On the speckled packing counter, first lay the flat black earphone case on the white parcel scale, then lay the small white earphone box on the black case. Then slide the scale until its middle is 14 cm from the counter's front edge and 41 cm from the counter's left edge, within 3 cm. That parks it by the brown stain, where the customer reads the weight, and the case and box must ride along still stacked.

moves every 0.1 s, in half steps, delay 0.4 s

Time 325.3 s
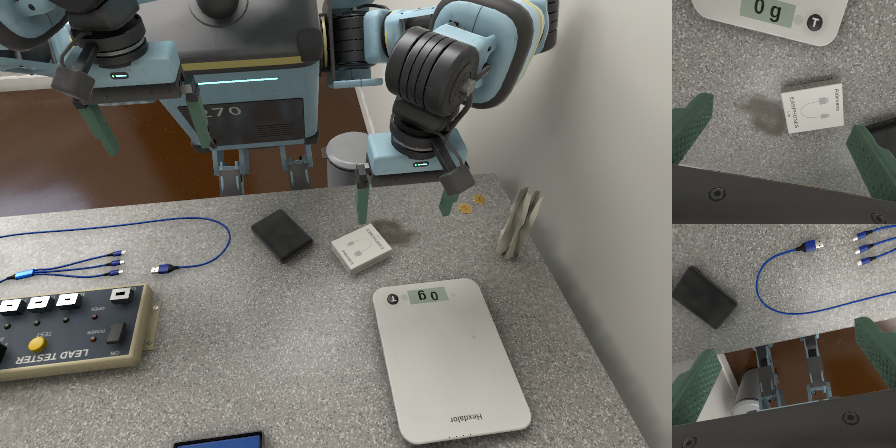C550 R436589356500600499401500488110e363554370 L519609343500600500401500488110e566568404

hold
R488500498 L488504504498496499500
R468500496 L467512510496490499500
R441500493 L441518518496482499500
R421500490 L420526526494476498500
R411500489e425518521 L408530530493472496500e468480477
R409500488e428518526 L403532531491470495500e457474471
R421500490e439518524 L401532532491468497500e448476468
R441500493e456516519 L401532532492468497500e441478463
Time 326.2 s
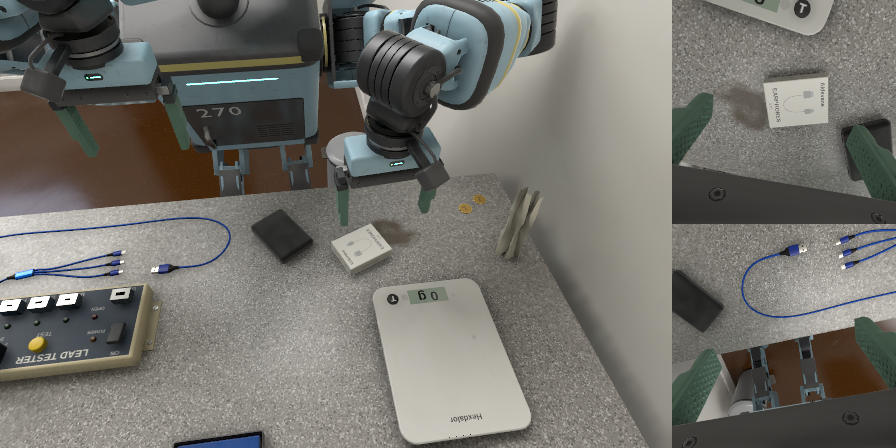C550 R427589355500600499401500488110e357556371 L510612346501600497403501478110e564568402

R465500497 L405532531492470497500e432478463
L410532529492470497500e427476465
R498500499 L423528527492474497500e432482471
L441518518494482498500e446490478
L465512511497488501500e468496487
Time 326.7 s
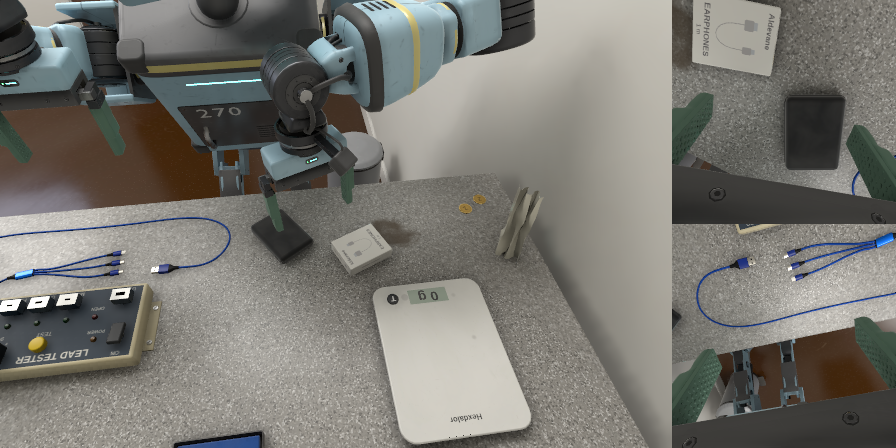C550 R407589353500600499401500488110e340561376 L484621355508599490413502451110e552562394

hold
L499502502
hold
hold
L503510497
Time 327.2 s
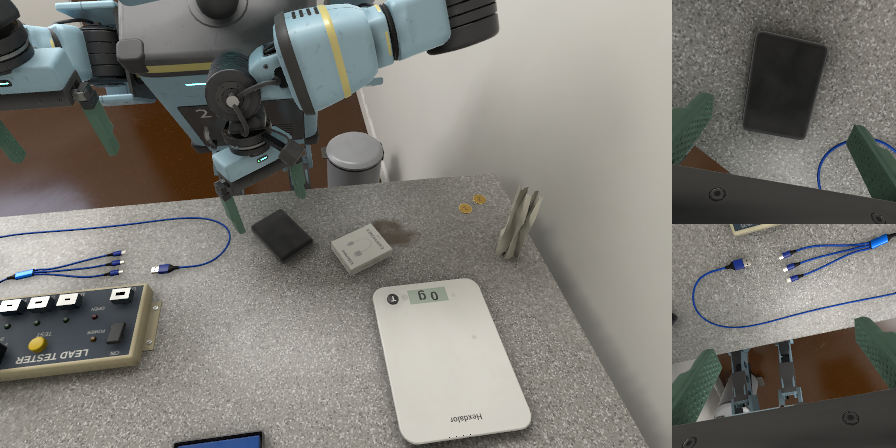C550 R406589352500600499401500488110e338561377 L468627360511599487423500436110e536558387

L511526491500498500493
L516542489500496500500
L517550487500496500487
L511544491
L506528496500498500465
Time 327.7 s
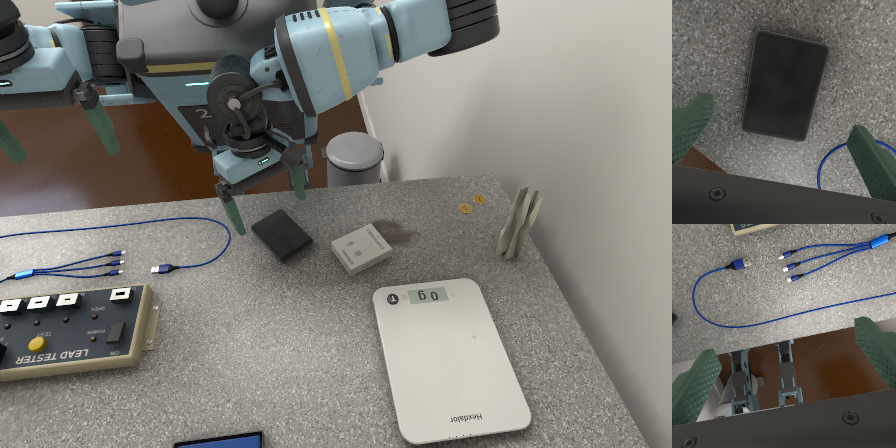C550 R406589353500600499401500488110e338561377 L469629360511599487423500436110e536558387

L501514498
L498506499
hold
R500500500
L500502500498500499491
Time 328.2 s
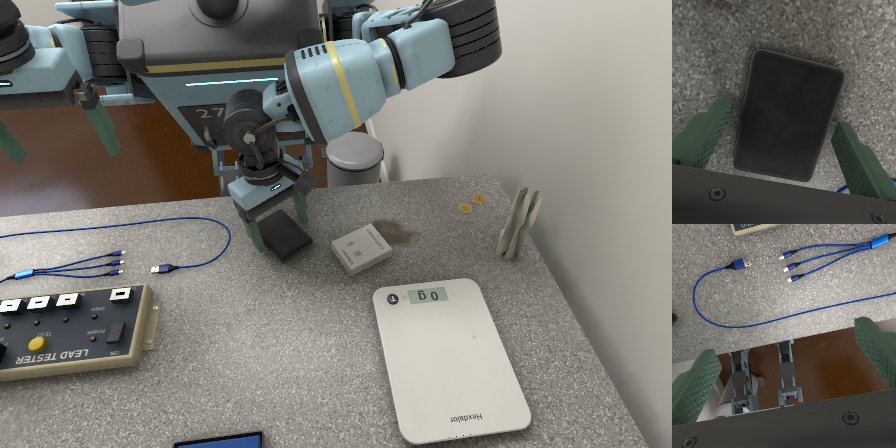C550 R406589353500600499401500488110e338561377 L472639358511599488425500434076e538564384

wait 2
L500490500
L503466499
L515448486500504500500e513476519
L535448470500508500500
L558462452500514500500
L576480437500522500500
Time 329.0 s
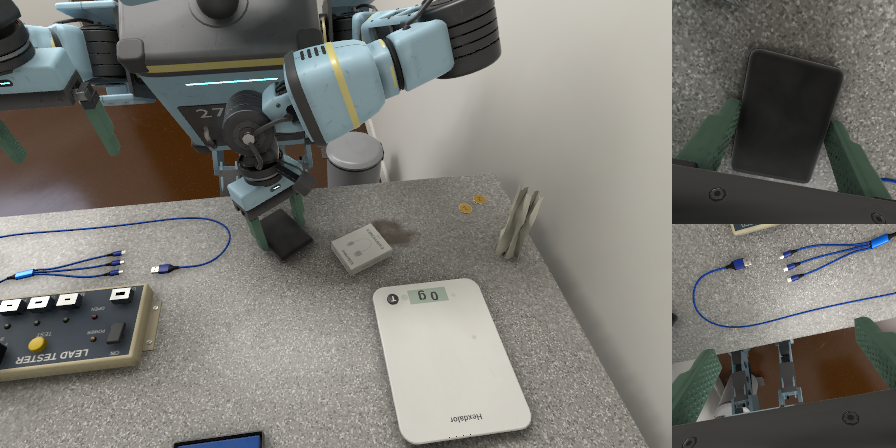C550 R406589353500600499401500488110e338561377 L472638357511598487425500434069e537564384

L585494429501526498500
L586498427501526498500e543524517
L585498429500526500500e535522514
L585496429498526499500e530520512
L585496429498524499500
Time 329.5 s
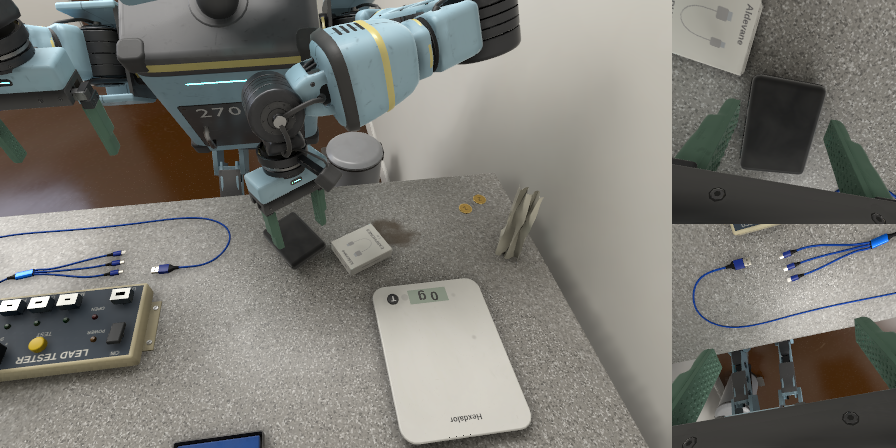C550 R406589353500600499401500488110e338561377 L483627348509599486418500442070e546563390

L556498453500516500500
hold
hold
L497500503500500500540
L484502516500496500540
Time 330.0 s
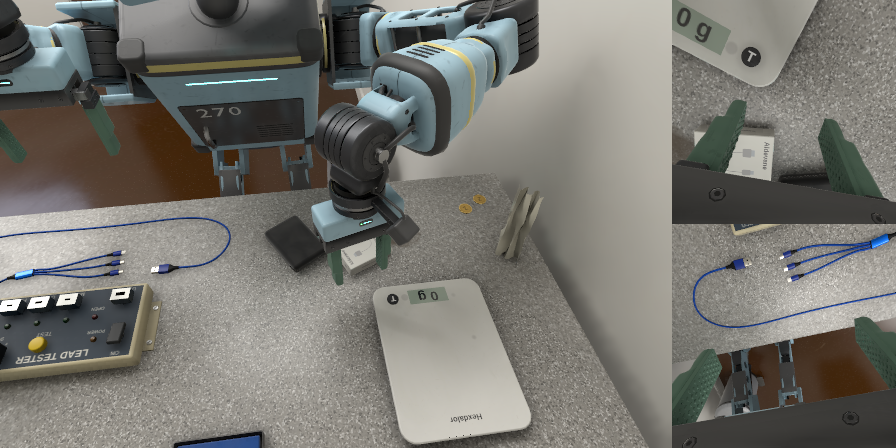C550 R406589353500600499401500488110e338561377 L506626328506599484407500463060e556569393

L465504530500490500540
L442502548500486500527
L428504562500482500500
L420506570500480500500e471472492
L416508573500478500500
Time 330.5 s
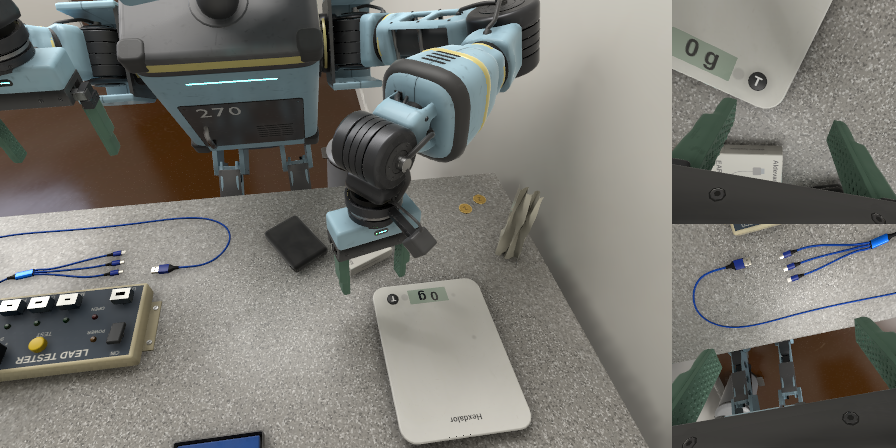C550 R406589353500600499401500488110e338561377 L508627327505599485406500465083e556570393

L419506572500478500500
L425506566500482500500
L440504552500486500500
L458504538502488501500
L477502520
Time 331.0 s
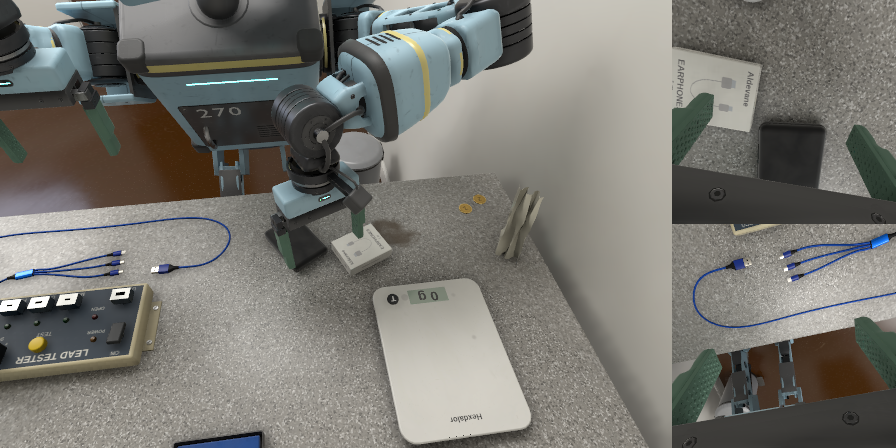C550 R406589353500600499401500488110e338561377 L489628344509599485414500449110e550565391

hold
L500500500500500500500
hold
hold
L509514492e502502501
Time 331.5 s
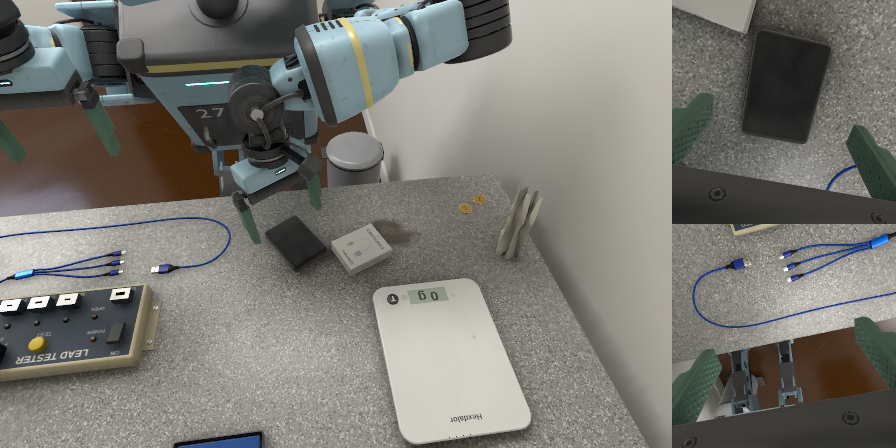C550 R406589353500600499401500488110e338561377 L475629356511598486421500439110e541561388

L516530484500498500493
L518540483
L516542484500498500490
L510532491500498500500
L503520497500498500466
L500510500
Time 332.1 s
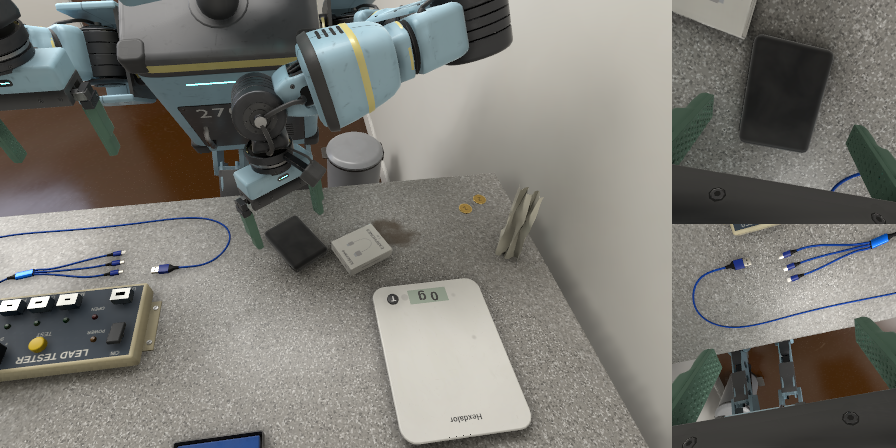C550 R406589353500600499401500488110e338561377 L476632355511598486421500439106e542562387

L500506500
hold
hold
L500480500
L501454496
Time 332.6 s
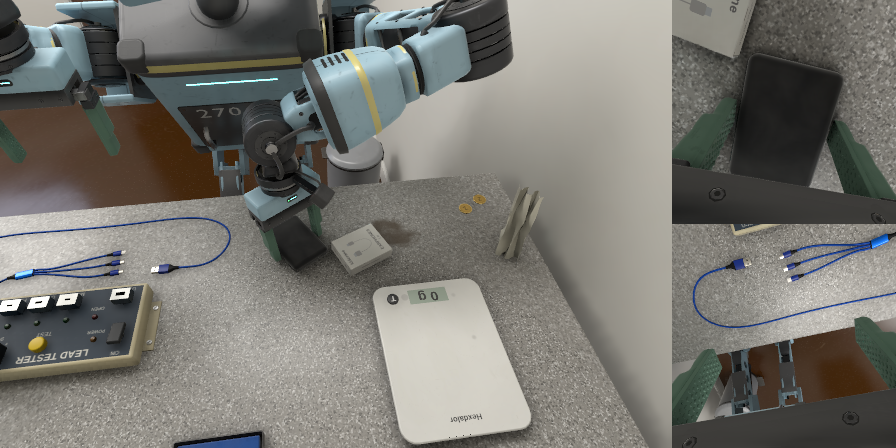C550 R406589353500600499401500488110e338561377 L478640353511598487422500437070e543566386

L510434478e505472516
L522430455500504500500e506478515
L534450429500516500500e510498508
L544478412500526500500e509516497
L548496402500526500500e504526489
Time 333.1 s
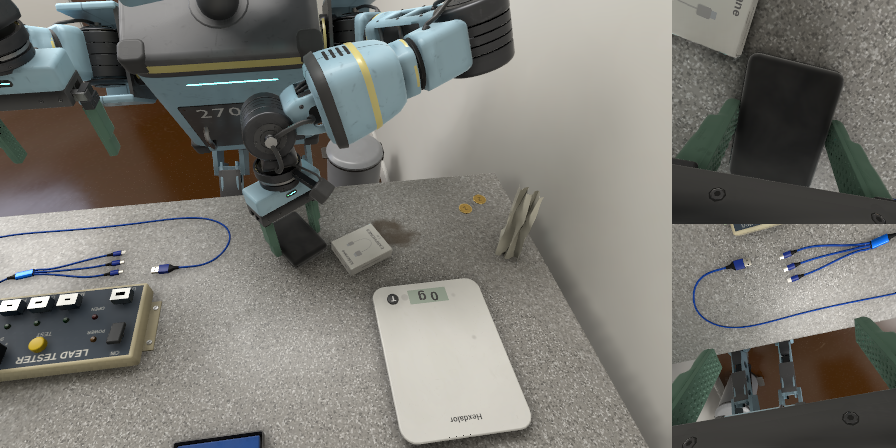C550 R406589352500600499401500488110e338561377 L479635352511598487422500438069e543565387

L549502398498524499500e497528484
L554506402498526499500e494530481
L559504406498526499500e495530484
L574504419498526499500e503528491
L587506436498524499500e515526499
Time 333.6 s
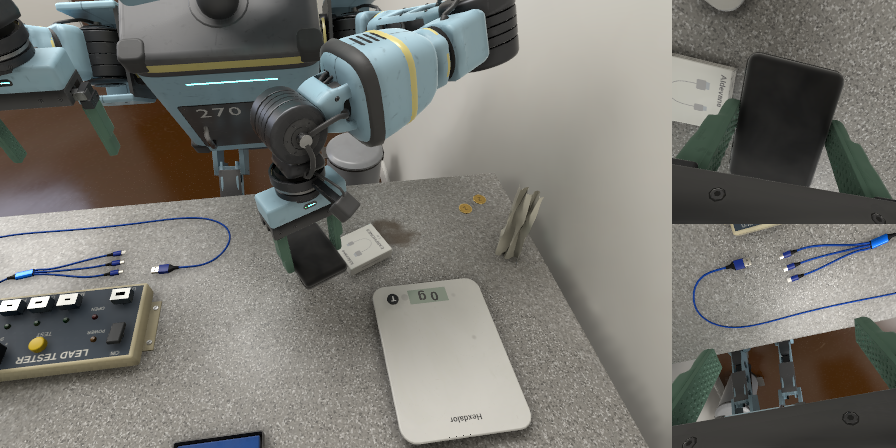C550 R406589353500600499401500488110e338561377 L488624333508599486413500450069e545565387

L600504460498522499500e532522511
L604506480498520499500e542518518
L604510491498520499500e547518524
L595516494500518500500e538520519
L566528493501510498500e522522510
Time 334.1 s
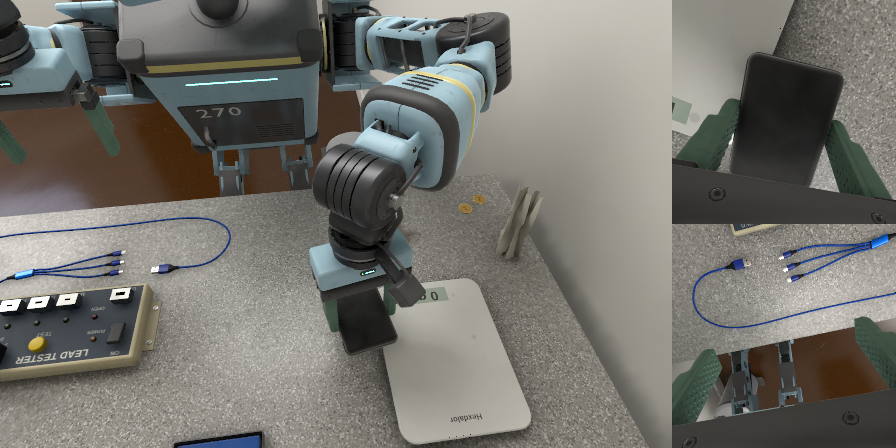C550 R406589352500600499401500488110e338561377 L506626310505599484404500472069e545573384

L537532491e508516501
L515522494
hold
hold
hold
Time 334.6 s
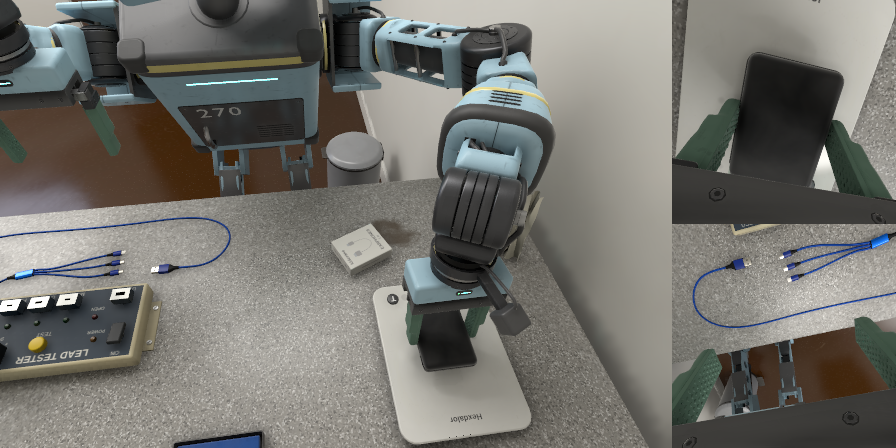C550 R406589353500600499401500488110e338561377 L531630306502599483401500487069e555579388

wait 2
L500506500
L500512500
L500512500
L500510500
hold
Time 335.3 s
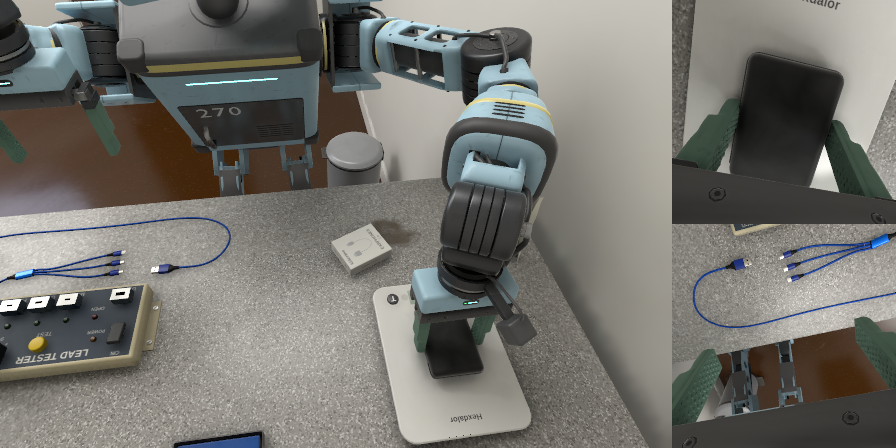C550 R406589353500600499401500488110e338561377 L533632305503598483401500487069e555580388

L500504500500500500540
hold
L500504500
hold
hold
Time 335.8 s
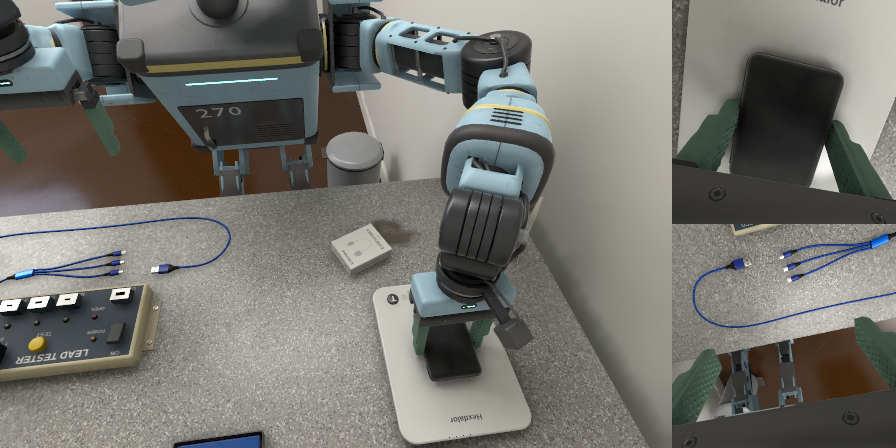C550 R406589353500600499401500488110e338561377 L533635305502598483401500487069e555581388

hold
hold
hold
L497480508
L493460521
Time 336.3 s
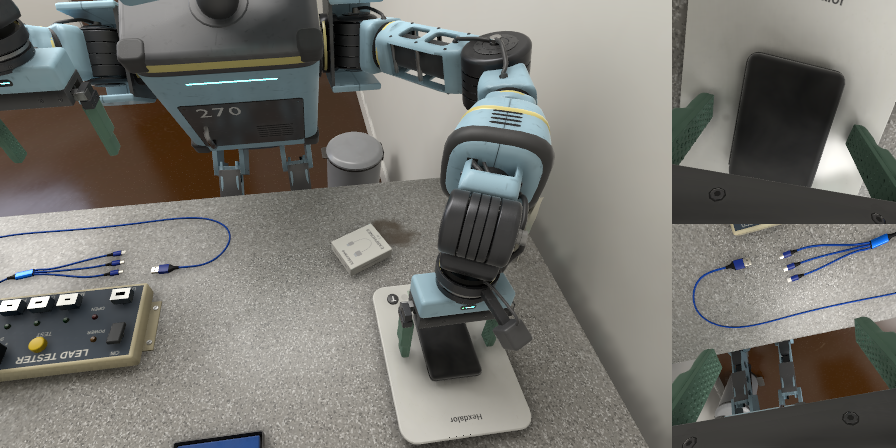C550 R406589353500600499401500488110e338561377 L533635305503598483401500487109e556581388

L479454544499494502500
L466462563499488502500e528468535
L452478579500480500500e528470537
L443492588502474501500e523474533
L440502592502472501500
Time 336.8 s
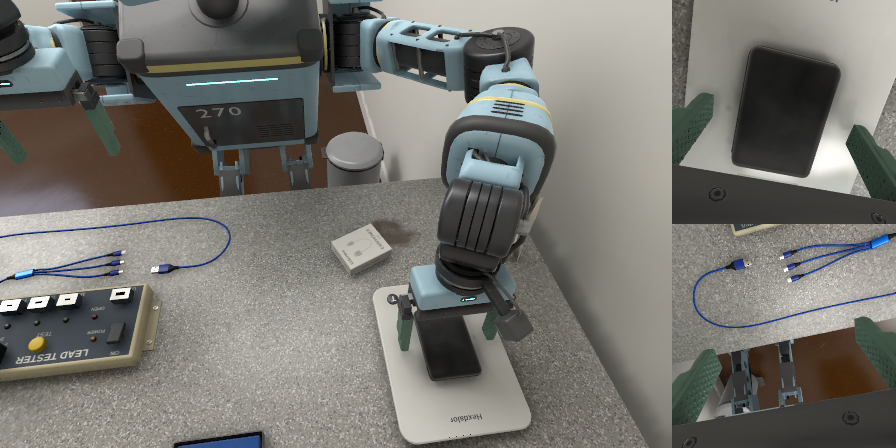C550 R406589352500600499401500488110e338561377 L532631307503598483401500487109e557579390

L438504591502472501500
L438506589502474501500
L443504582502476501500e501482511
L455502565502482501500e496480507
L468502546502488501500
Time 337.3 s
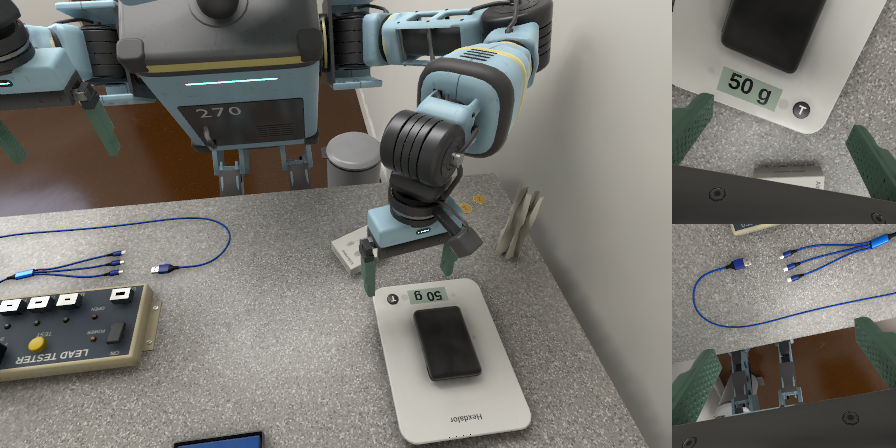C550 R406589353500600499401500488110e338561377 L520626328506598483405500469109e564572399

L484502524502492501500
hold
L499500502500500500500
L500500500
L500502500
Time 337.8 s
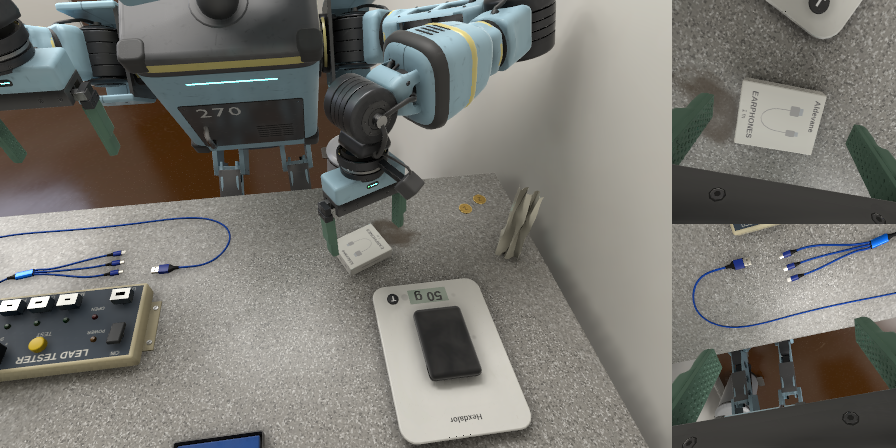C550 R406589353500600499401500488110e338561377 L507627348509598485413500451109e564568402

L500518500
L499536502
L499546502
L499546502500498500500
L499536502
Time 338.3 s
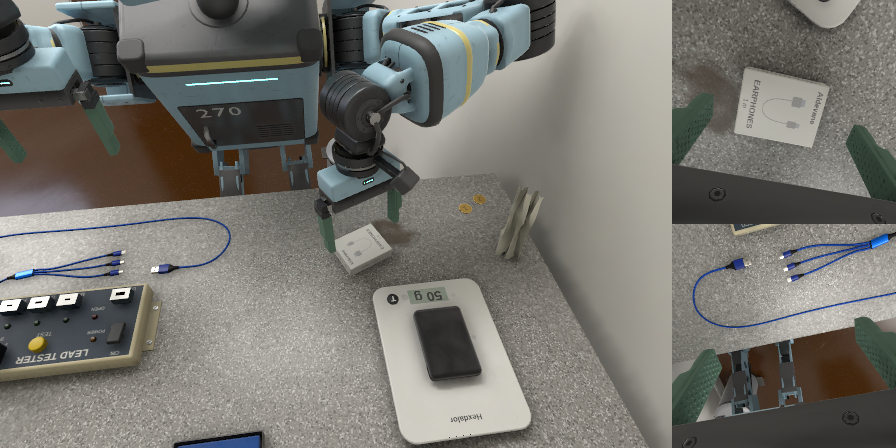C550 R406589353500600499401500488110e338561377 L506628349509598485414500450109e564568402

L499522502500500500467
L500510500
L500504500
L500502500
hold
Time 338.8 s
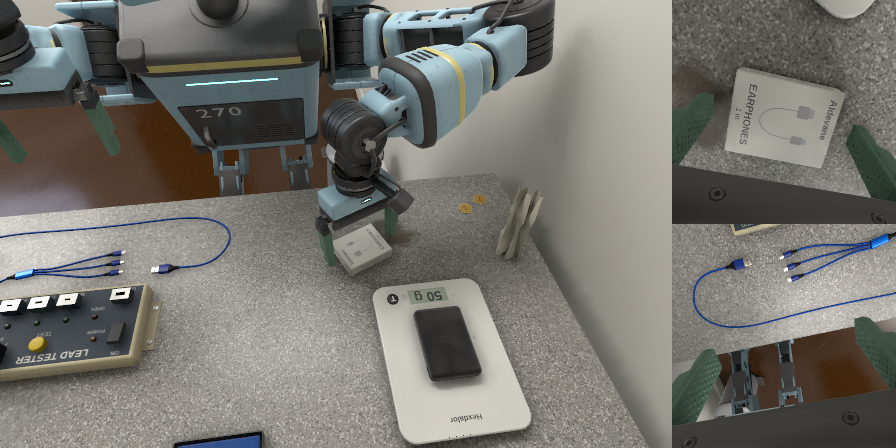C550 R406589353500600499401500488110e338561377 L506638350509598485414500449109e565573400

hold
L500502500500500500495
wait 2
L500478500
L503454497e499476510
L510432482e498472512
L520426467500502500500e497476509
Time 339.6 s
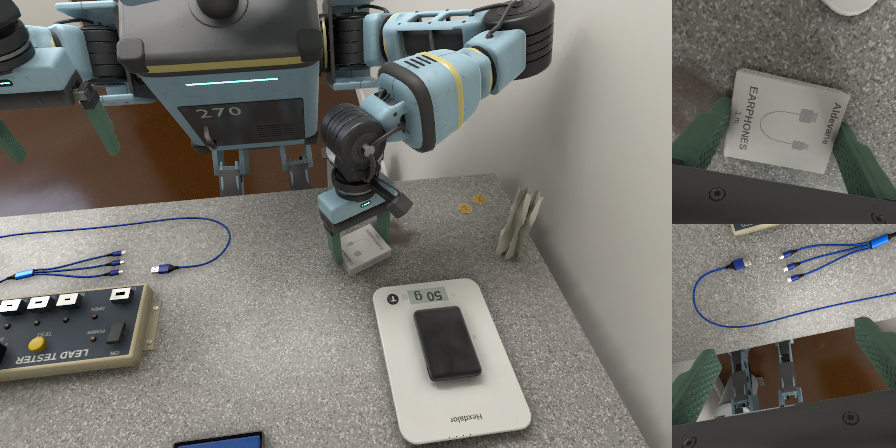C550 R406589353500600499401500488110e338561377 L506639350509598485414500449080e565573399

L536444444500514500500e497490503
L547468423500526500500e497504495
L555488413500530500500e494514485
L558494408498528499500e487516477
L558498408498526499500e482518473
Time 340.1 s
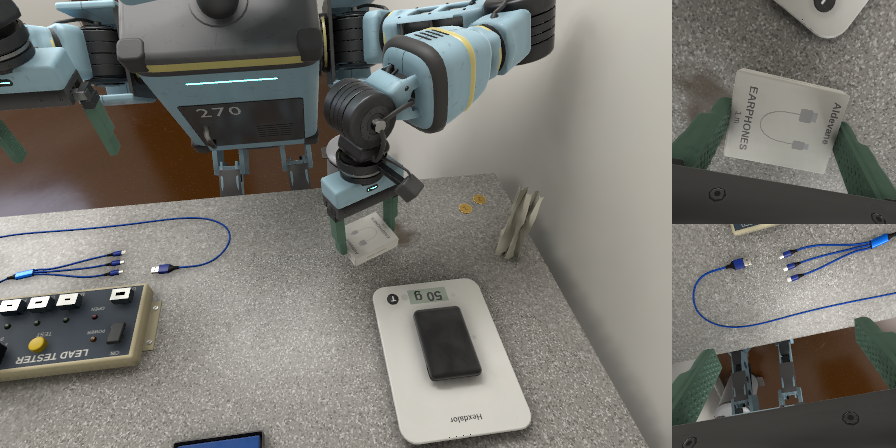C550 R406589353500600499401500488110e338561377 L508627346509598485413500450080e564569401

L556498407498526499500e474518466
L552502414498524499500e470516465
L546512425498522499500
L532524448
L519532468499504497500
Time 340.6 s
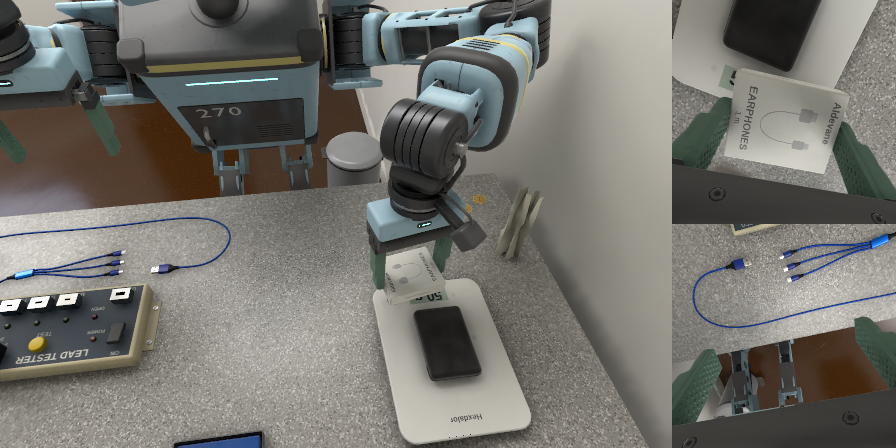C550 R406589353500600499401500488110e338561377 L522622323504599484404500473080e561572397

L509522486
hold
L500500500
hold
hold
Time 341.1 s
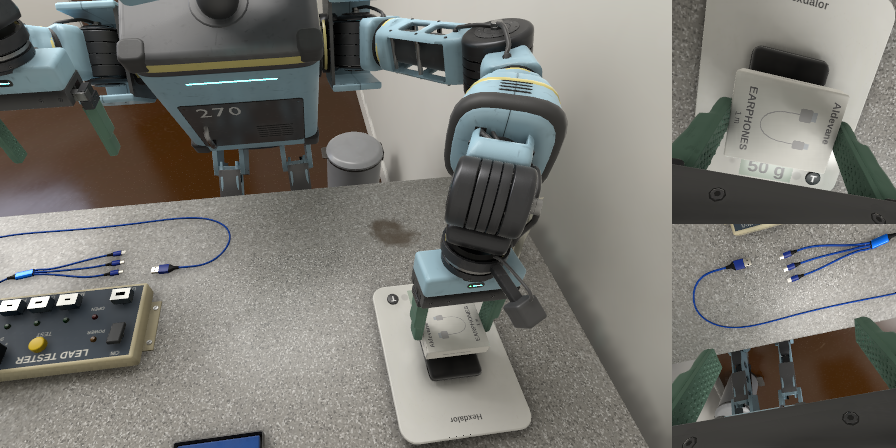C550 R406589353500600499401500488110e338561377 L533626306502599483401500488080e555577389

L500506500
L500514500
L500514500
L500512500
L500508500
L500504500500500500530
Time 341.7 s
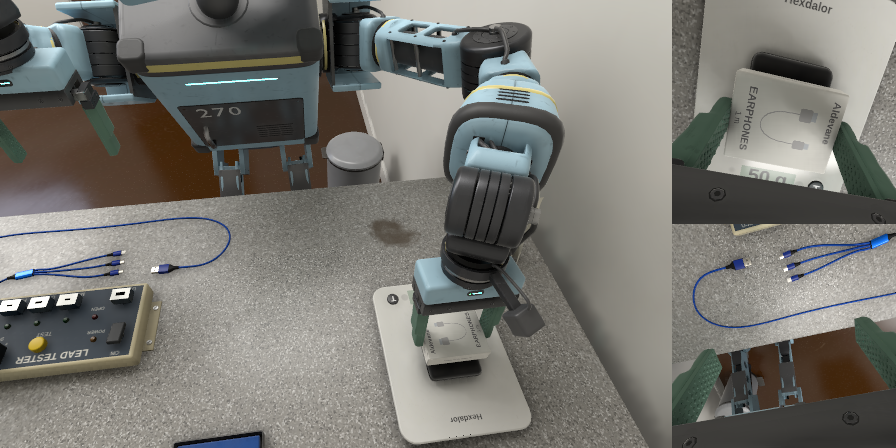C550 R406589353500600499401500488110e338561377 L533628306502598483401500488080e555578389

hold
hold
hold
hold
hold
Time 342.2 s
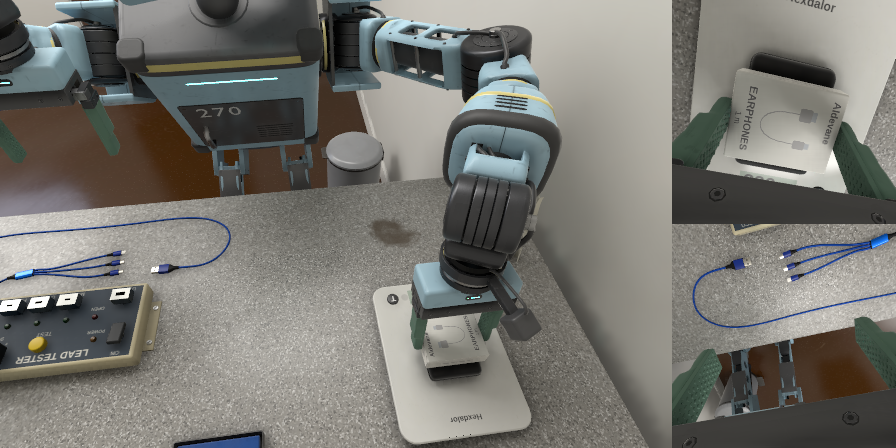C550 R406589353500600499401500488110e338561377 L533630305503598483401500488088e555579388

hold
hold
L499498504501500490500
L499496508503500480500
L499494510503500472500
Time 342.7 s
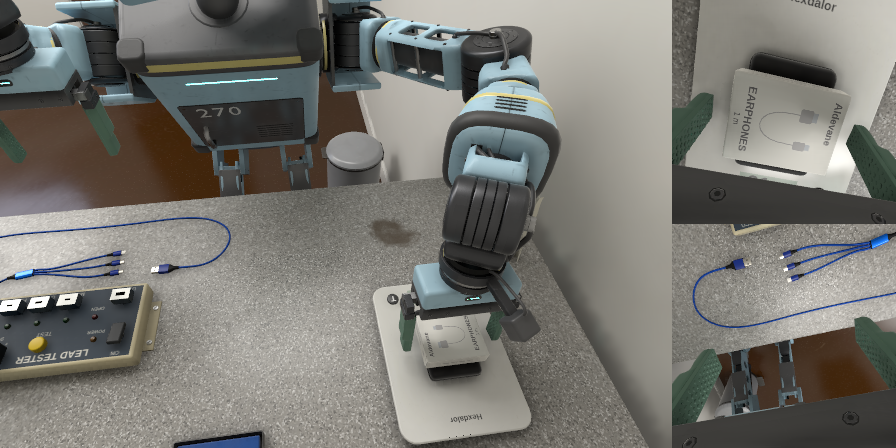C550 R406589353500600499401500488110e338561377 L533630305502598483401500488110e555579388

L501494511504500468500
L501494511505500466500e468476487
L500494513505500466500
L499492510504500468500
L499496508504500474500
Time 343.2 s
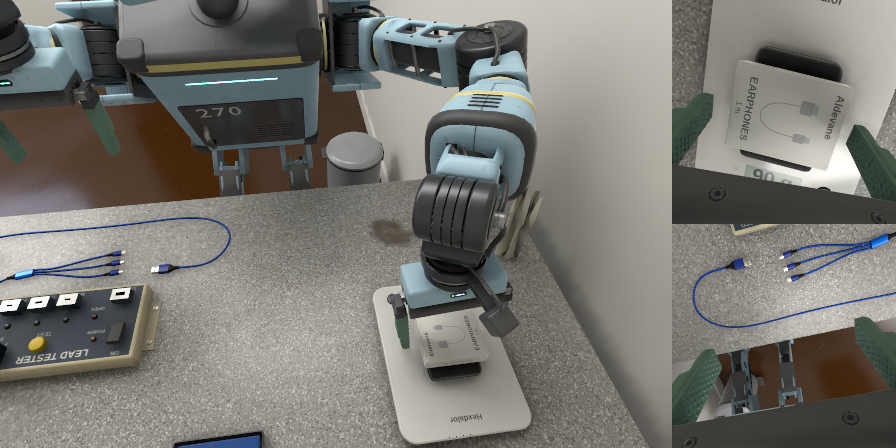C550 R406589353500600499401500488110e338561377 L533629307518597485402517488110e553577387

L498506506503500486500
L499518502
L502524501
L502526501
L502526501501500498500
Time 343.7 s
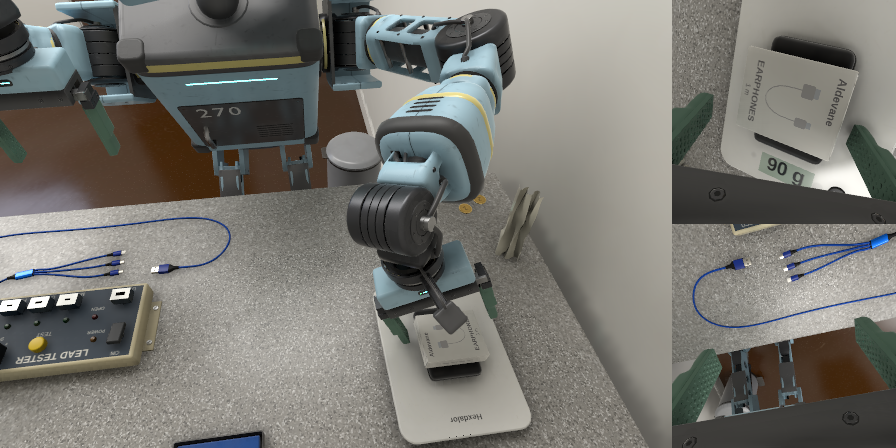C550 R406589353500600499401500488110e338561377 L533628310544589488410543489110e545572384

L503526499
hold
hold
L492522510
L480520521
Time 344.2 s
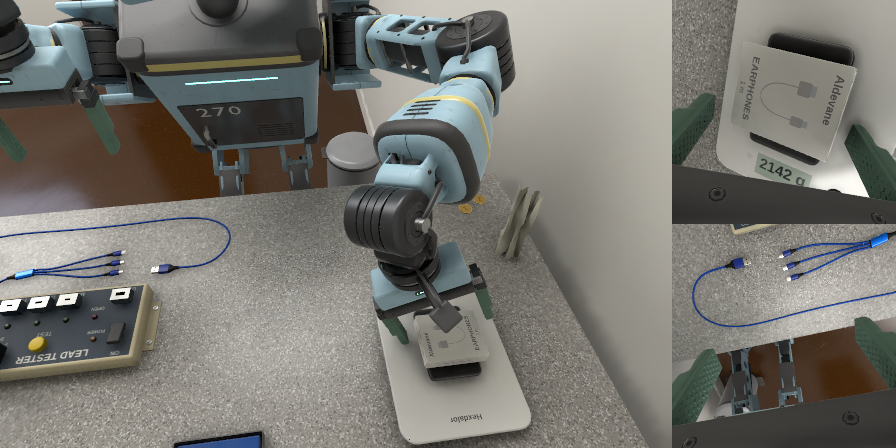C550 R406589353500600499401500488110e338561377 L533630310544589487410542488107e545573384

L466520533e497494501
L464520538e497494501
L466520537e497492501
L469520536e496492501
L466518537
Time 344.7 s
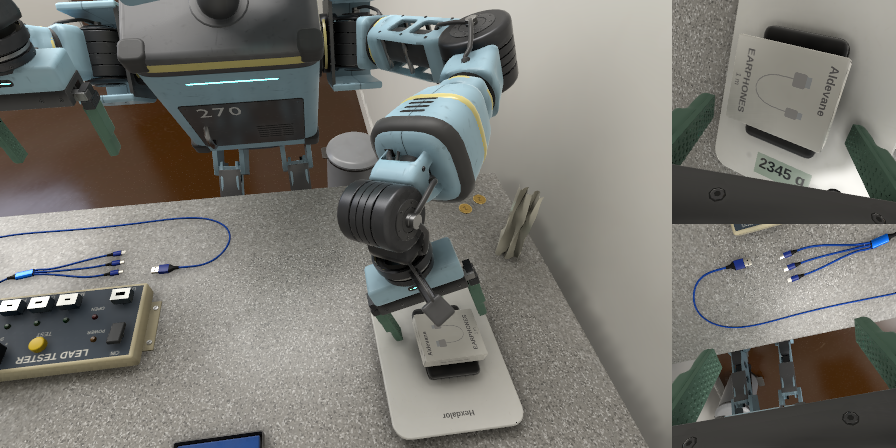C550 R406589353500600499401500488110e338561377 L529630313543589487410542488108e546573385

L458518543
L455518546
L456518544
L456518542
L456518544
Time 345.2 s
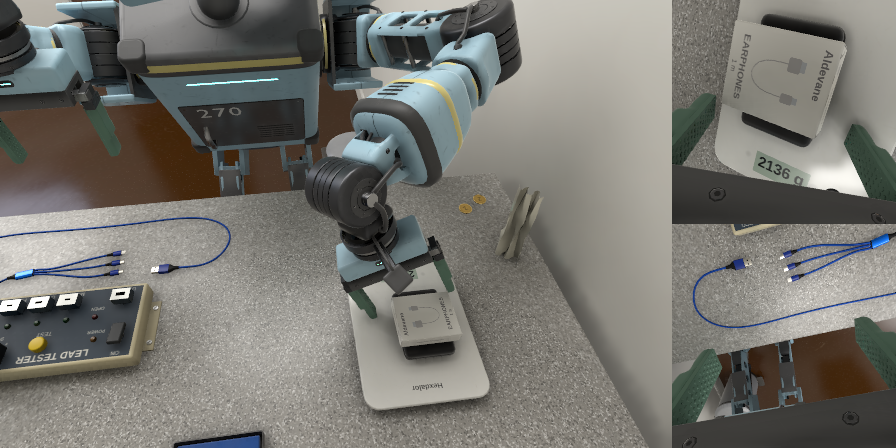C550 R406589353500600499401500488110e338561377 L521630321544588486411543486106e546569386

L456518544
L456518544e484496492
L456516544e481492494
L456516544
L456516544
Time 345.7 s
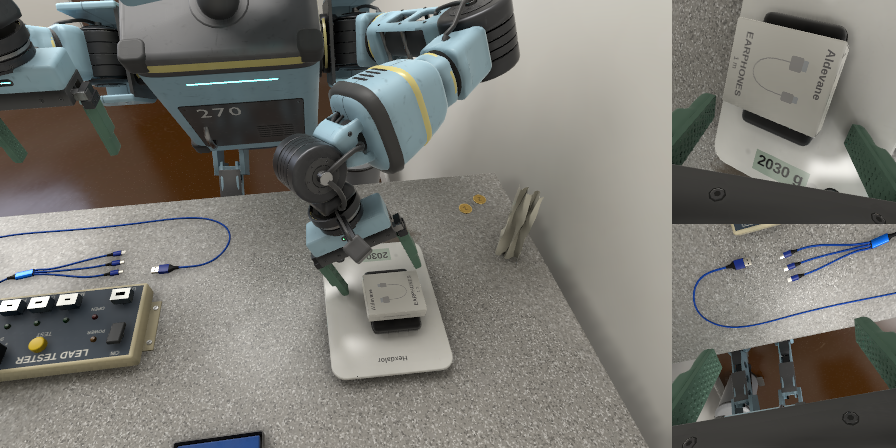C550 R406589353500600499401500488110e338561377 L511630331545588486411543486107e545567387

L456516544
L458516545
L458516545508504501500
L456516544
L456514544e470492490
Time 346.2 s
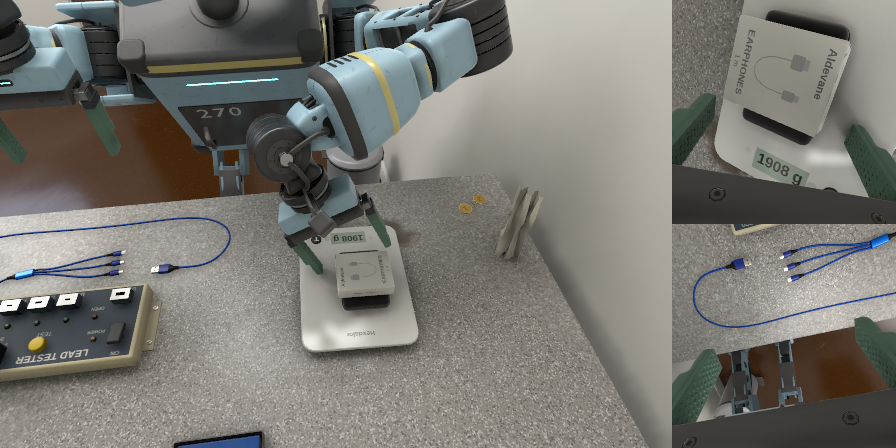C550 R406589353500600499401500488110e338561377 L501630340545588486411543486107e541565386

L456514544e470492490
L458514545
L458514545
L458514543
L461512540
